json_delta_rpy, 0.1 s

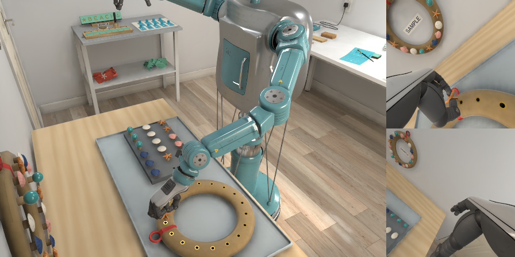R 490 -170 535, 0 -1 -100, 100 0 0, 96, tips 15 -12 123, 21 106 124, 4 106 125. L 640 444 70, 1 1 -100, -99 -17 -1, 5, tips 17 -32 107, 18 -59 109, 6 -45 64. Base. Camera 838 1033 820, -37 -73 -57, -89 45 0

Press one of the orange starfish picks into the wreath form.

{"left": {"position": {"x": 0.3, "y": 0.5, "z": -4.0}, "grip": 0.00}}
